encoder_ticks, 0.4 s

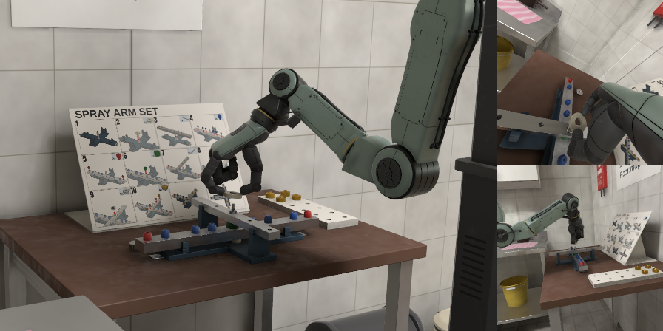R joints -10 6 112 31 -96 -50, 495 187 111, -1 0 -100, 35 94 -1, 17, tips 23 31 129, 23 81 130, 8 53 76, -13 51 68. Torso joints 753. Base. Camera -860 998 487, 83 -52 -19, -53 -85 3
1940,2111,3325,2405,951,1479,17,23,31,129,23,81,130,8,53,76,-13,51,68,753,0,0,2048

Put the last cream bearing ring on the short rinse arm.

1943,2105,3321,2408,962,1471,3,23,38,126,24,75,127,8,53,76,-13,51,68,753,0,0,2048
